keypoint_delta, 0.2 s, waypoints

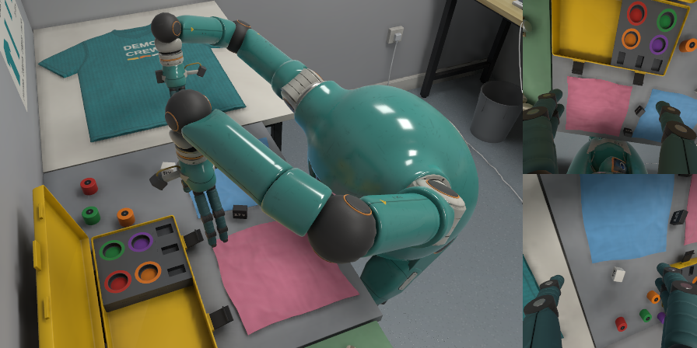R -216 763 1007, 8 96 -25, 25 -27 -93, 126, tips 0 -75 146, 12 74 147, -12 74 147. L -116 676 594, 0 100 0, -48 0 88, 126, tips 0 75 145, 12 -74 147, -12 -74 147. Base. Camera 1689, 0 70 72, 100 0 0

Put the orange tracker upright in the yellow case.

R488512490505502492504494495 L500500500 B500500500
